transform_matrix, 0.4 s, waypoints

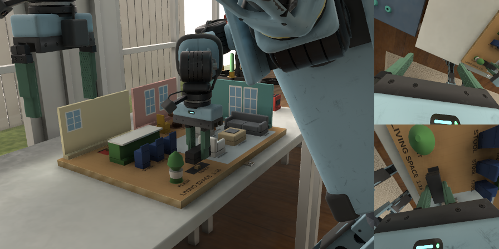R 323 14 58, 0 -1 -100, 98 -21 0, 27. L 385 377 269, 0 1 -100, 0 -100 -1, 110. Base. Camera -3 797 393, 39 -87 -30, -91 -40 -3
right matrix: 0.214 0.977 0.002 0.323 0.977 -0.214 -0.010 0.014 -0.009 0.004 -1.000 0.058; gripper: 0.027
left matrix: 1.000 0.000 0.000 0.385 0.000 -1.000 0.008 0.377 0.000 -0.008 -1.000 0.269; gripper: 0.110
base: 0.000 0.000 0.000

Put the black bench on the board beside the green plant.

right matrix: 0.215 0.977 0.003 0.321 0.977 -0.215 -0.006 0.018 -0.005 0.004 -1.000 0.050; gripper: 0.017
left matrix: 1.000 0.000 0.000 0.385 0.000 -1.000 0.007 0.376 0.000 -0.007 -1.000 0.269
